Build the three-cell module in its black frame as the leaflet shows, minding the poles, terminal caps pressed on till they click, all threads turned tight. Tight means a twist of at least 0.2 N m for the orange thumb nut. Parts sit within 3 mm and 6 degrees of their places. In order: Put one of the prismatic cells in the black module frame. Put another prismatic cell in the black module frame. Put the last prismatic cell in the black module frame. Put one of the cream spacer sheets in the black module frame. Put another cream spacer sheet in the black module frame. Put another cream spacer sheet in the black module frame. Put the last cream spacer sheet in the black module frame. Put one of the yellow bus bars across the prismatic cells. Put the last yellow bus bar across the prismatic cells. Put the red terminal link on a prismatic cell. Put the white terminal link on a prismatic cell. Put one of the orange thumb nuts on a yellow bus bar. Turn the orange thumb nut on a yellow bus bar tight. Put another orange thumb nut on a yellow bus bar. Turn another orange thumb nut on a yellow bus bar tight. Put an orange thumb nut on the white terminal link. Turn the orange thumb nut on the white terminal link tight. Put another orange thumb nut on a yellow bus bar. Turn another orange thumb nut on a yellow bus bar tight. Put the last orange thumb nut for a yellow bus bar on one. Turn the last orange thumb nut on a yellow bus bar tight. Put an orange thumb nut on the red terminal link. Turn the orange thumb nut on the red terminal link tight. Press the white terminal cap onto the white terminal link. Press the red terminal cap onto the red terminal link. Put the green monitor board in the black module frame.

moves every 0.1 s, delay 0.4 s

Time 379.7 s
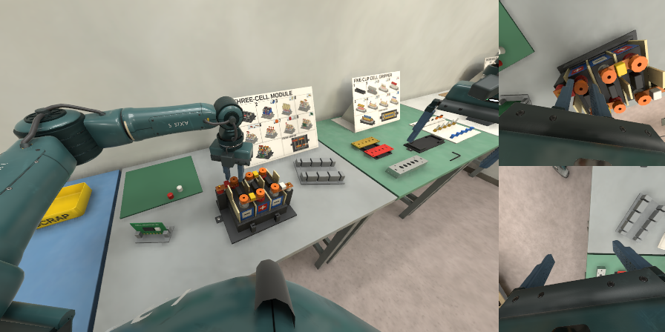C541 R609553324500600500438501579110e629520255 L490594343500600500599500485032e420538314

L500500499500464501500
L500500499500486500486
L500500500
hold
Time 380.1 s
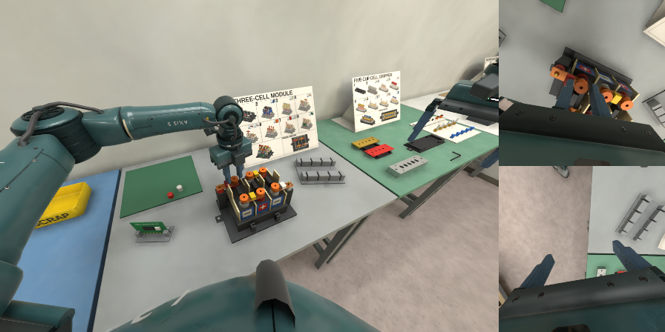C541 R609552324500600499438501579110e629519255 L490593343499600500575500566031e420536314

L500500501500500500500
L500500501500504500500
L500500501500525500490
L500500501500547500500
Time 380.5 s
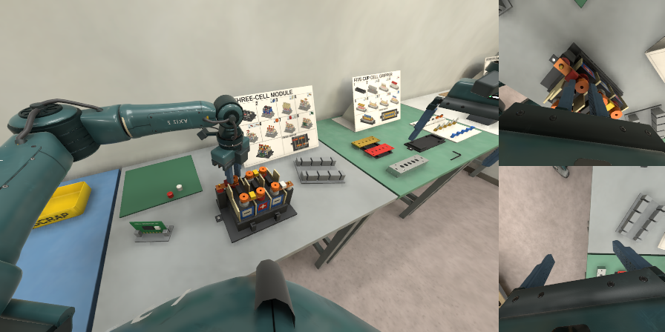C541 R609552324500600500438501579110e629519255 L490593343499600500559500580025e420536314

L500500501500559500500
L500500501500561500500
L500500501500562499500
L500501501500562499500
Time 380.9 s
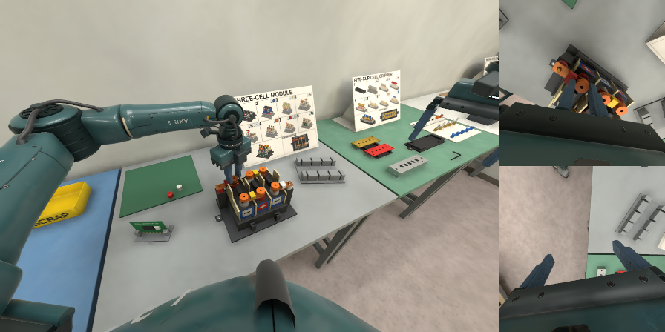C541 R609552324500600500438501579110e629519255 L490593343499600500577501564025e421536314

L500501501501562499500
L500501501501561499500
L500501501500561499500e500497500
L500501501500562499500
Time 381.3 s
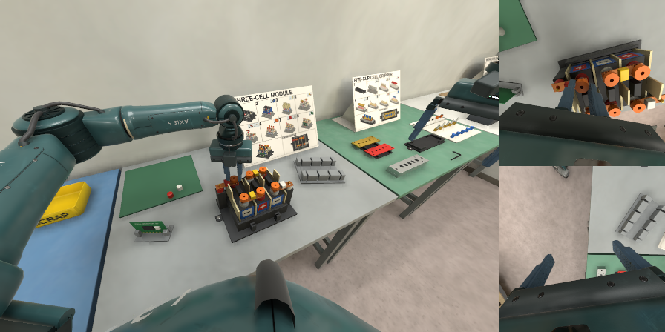C541 R609552324500600500438501579110e629519255 L490593343499600499598501481025e421537314

L500501501500561499500
L500501501500562499500
L500501501500562500500
L500501501500561500500
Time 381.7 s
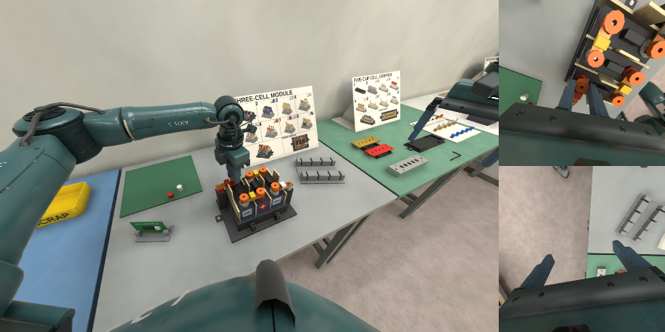C541 R609552324500600500438500579110e629520255 L490594343499600500547501412025e421538314

L499501500500561501500
L498501501501563500500
L499501502500562500500
L499501502500561500500
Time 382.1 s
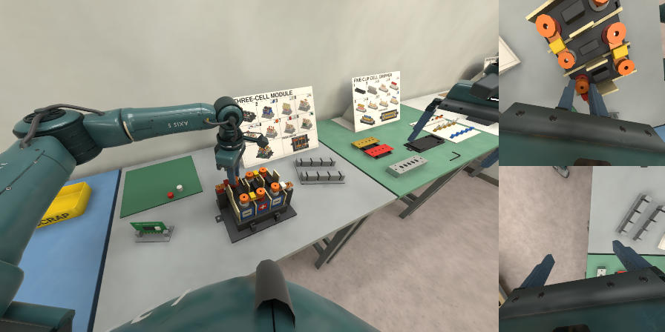C541 R609553324500600500438501579110e629519255 L490594343500600500461500408025e420538314

L499501502501561500500
L500501503501558500500
L500501503501537500500
L500501502501514499510
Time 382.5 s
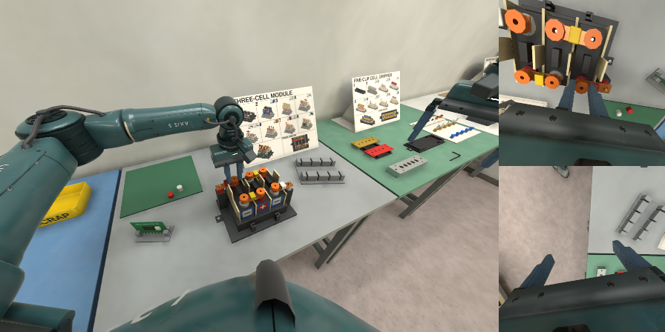C541 R609552324500600500438501579110e629519255 L490594343499600499404499473025e420539314

L501501502501502499507
L501501502500500500500
hold
L500501500
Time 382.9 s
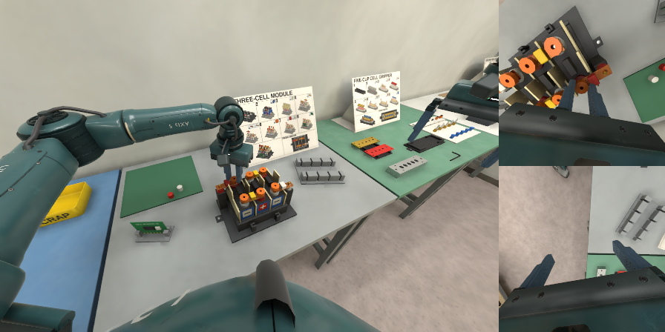C541 R609552324500600500438501579110e629519255 L490594343499600499407499538025e421539314

hold
hold
L500501500500475500500e500497499
L500501500500450500500
L500501499500438500500
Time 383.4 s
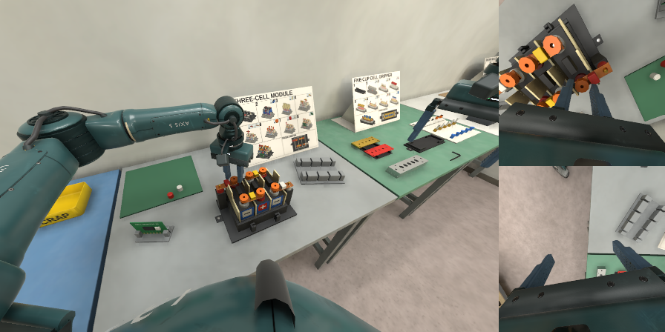C541 R609553324500600500438501579110e629519255 L490594343499600500408499538032e421539314

L500501499500438500500
L500501499500438500500
L500501500500438500500
Re500500499 L500501500499438499500e499498500
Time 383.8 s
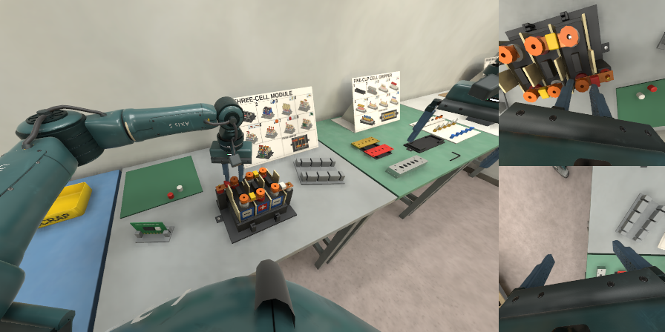C541 R609553324500600500438501579110e629520255 L490594343499600500400499494032e421538314

L500501500499438499500
L500501500500438500500
L501501500500438500500
L501501500500438500500
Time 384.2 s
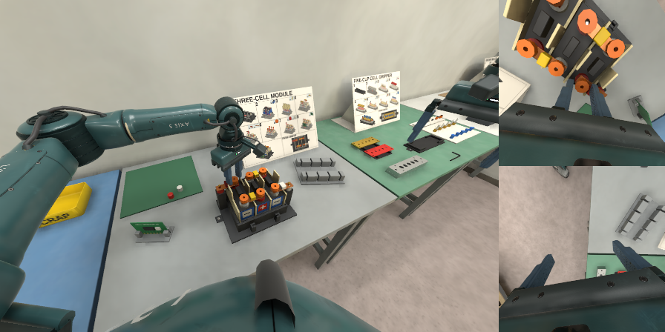C541 R609553324500600500438501579110e629520255 L490594343499600500442499418032e421539314

L500499500500439500500
L500499500500438500500
L500500500500439500500
L500500500500439500500e500497500
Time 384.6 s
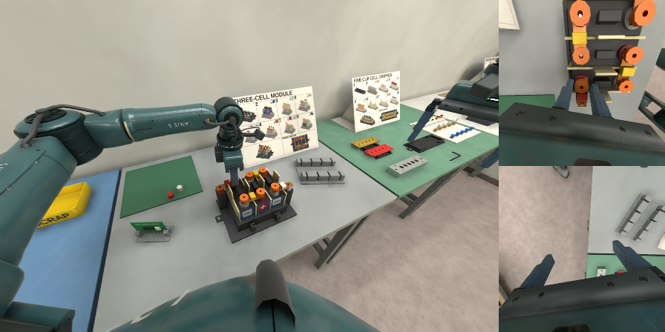C541 R609553324500600500438501579110e629519255 L490594343499600500527500404032e420538314

Re500503502 L499500499499438501500
L498501495498439501500
L499501497499439500500e500499500
L500501500499438500500
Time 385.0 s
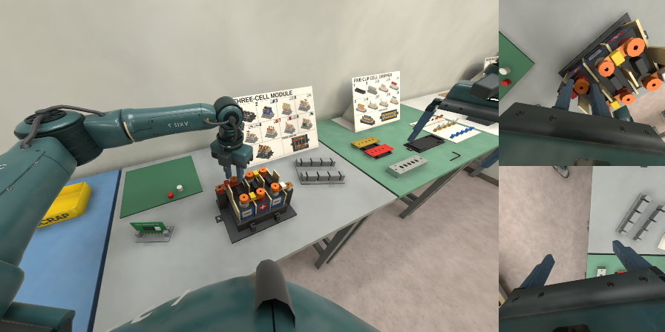C541 R609553324500600500438501579110e629519255 L490594343500600501592500461032e420538314

L500501500499442500500
L500501499500463500500
L500501499500485500469
hold
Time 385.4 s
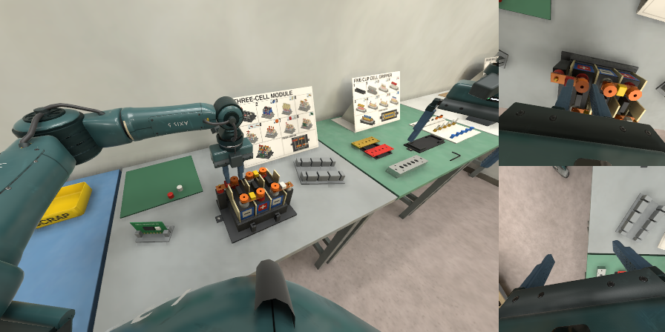C541 R609553324500600500438501579110e629520255 L490594343500600500588500547032e420538314

hold
L500501500
L500501500500504500500
L500501500500524500500
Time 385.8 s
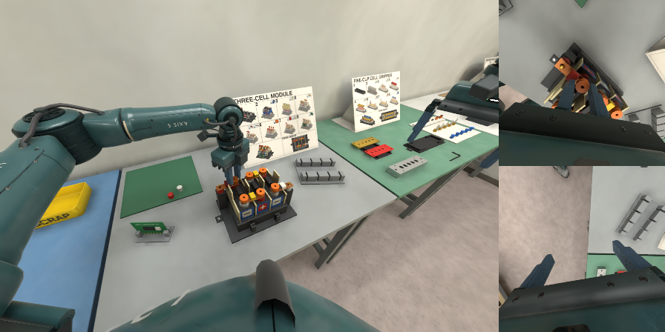C541 R609553324500600500438501579110e629520255 L490594343500600500559500581024e420538314

L500501500500546500500
L500501500500557500500
L500501500500560500500
L500501500500561500500
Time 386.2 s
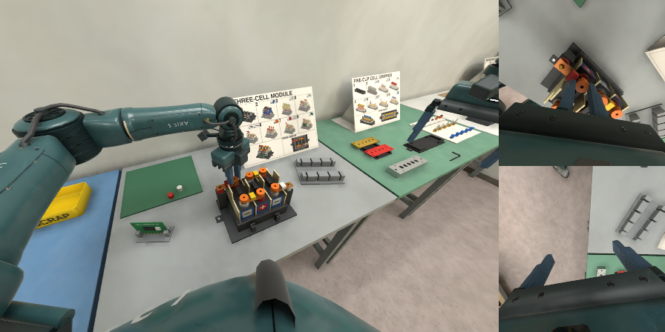C541 R609553324500600500438501579110e629520255 L490594343499600500563500577023e420538314

L500501500500560500500
Re500500499 L500501500500560500500e500498500
L500501500500560499500
L500501500500560499500
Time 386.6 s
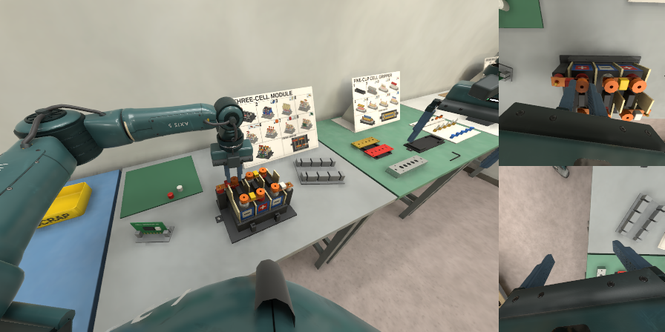C541 R609553324500600500438501579110e629520255 L490594343499600500600501509023e420538314

L500501500500561499500
L500501500499560500500
L500501500499560500500
L500501500499559500500
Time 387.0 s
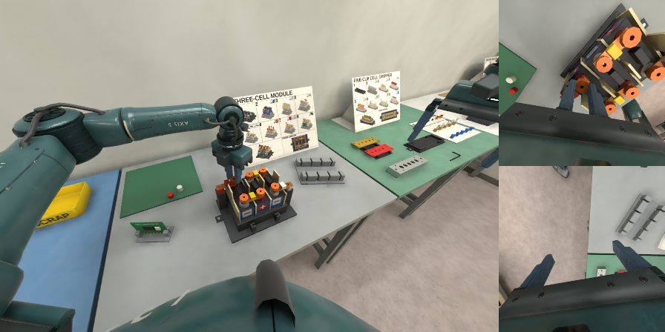C541 R609553324500600500438501579110e629520255 L490594343499600500572501431023e420537314

L500501500500560499500
L500501500500560499500
L500502500500559500500
L500502500500560500500e501499501
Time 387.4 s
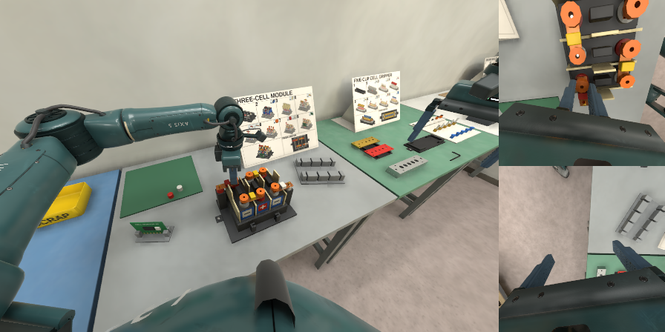C541 R609553324500600500438501579110e629520255 L490594343499600500494500400023e420538314

L500502500500559501500
L500502500500560500500
L500502500500556500500
L500502500500538500500
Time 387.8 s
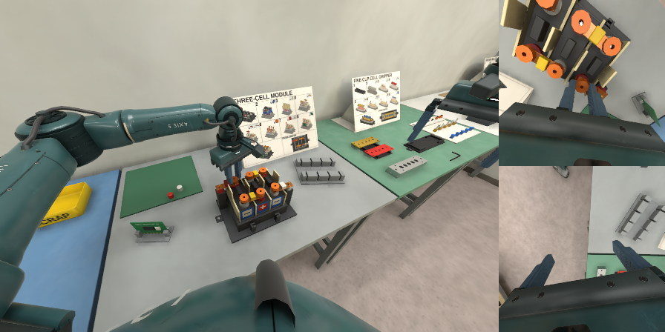C541 R609553324500600500438501579110e629520255 L490594343500600500421500439023e420539314

hold
L500502501
L500502501500502500500
hold
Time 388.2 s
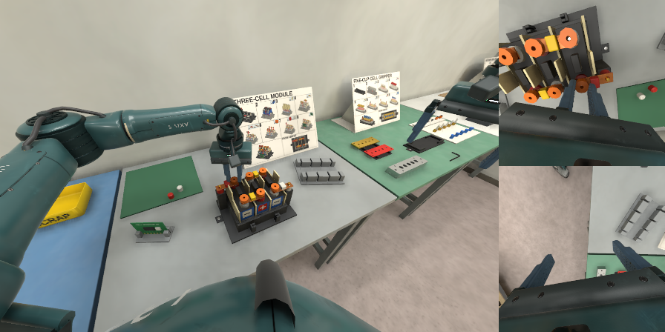C541 R609553324500600500438501579110e629520255 L490595343500600500401500513024e420539314

L500502501500502500510
L500502501500501500507
hold
hold
L498500502500499500500
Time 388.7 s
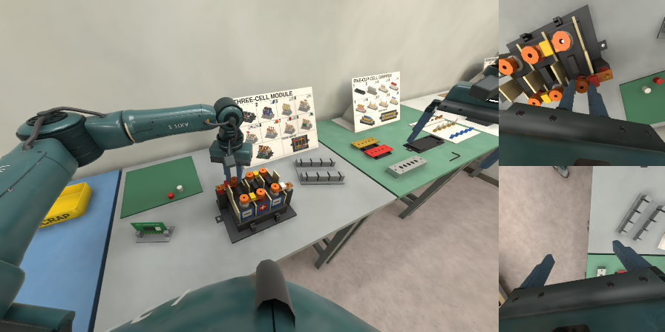C541 R609553324500600500438501579110e629520255 L490595343499600500402499519024e420539314

L492490503500492500500
L482479506500482500503
L470481508501468500500
L460493510500457499500
L456504511500452499500
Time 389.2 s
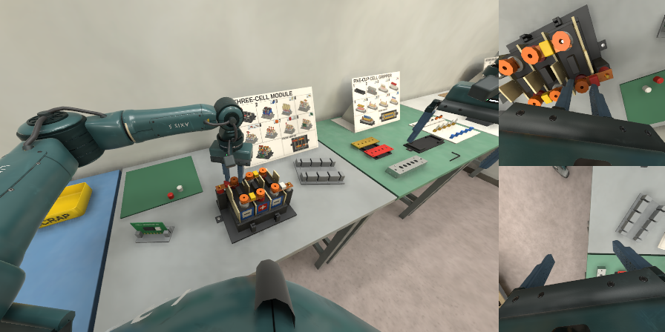C541 R609553324500600500438501579110e629520255 L490594343499600499402499518031e420539314

L455511512500451500500e471501484
L456518512499452501500
L455523512499451500500
L454527512500451500500
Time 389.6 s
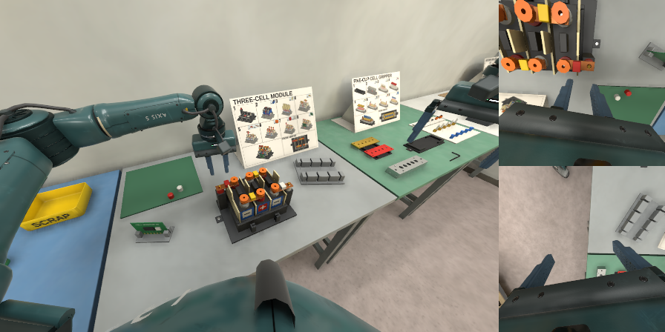C541 R609553324500600500438501579110e629520255 L476589347500600500405500469034e412537311

L455528512500452500500
L456528511500452500500
L457528510500454501500
L466528508500464501500
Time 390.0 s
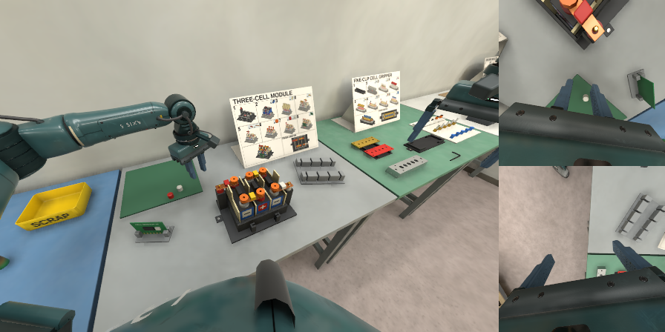C541 R609553324500600500438501579110e629520255 L457597352500600500449500414034e400539304

L478526506500476500500
L490516503500488500500
L496506501
hold
